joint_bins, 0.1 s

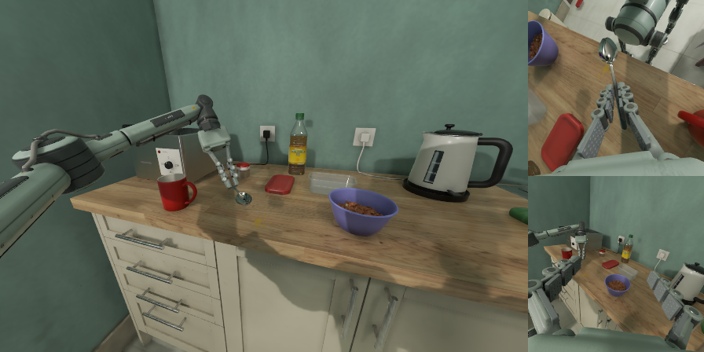R joints 30 69 44 138 -72 70 26, 362 -223 1235, 76 65 -7, 64 -76 -6, 116. L joints 102 45 -84 59 -52 113 -112, 578 258 1003, -31 -50 -81, -67 72 -19, 8. Torso joints 287. Head 17 20. Camera 157 28 1188, 90 28 -34, 30 -95 0

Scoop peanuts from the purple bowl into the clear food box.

128 128 128 128 128 128 128 255 134 130 124 133 131 125 143 0 128 128 128
